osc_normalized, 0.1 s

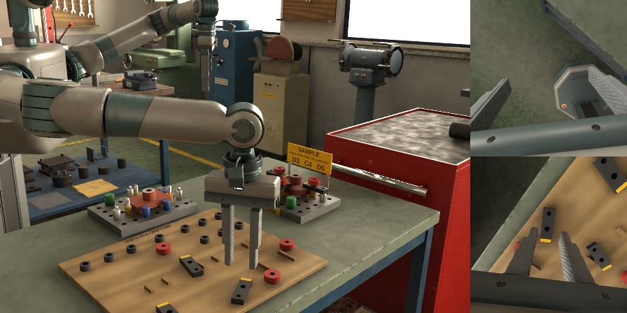R 684 -602 84, 0 0 -100, -96 27 0, 36. L 556 259 273, 0 0 -100, 0 -100 0, 128. Base. Camera 684 -1390 540, -2 95 -31, 100 2 1

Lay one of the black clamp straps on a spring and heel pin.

[0.004, -0.003, -0.030, 0.000, 0.000, 0.007, 0.44, 0.000, 0.000, 0.000, 0.000, 0.000, 0.000, -1.00, 0.000, 0.000, 0.000]
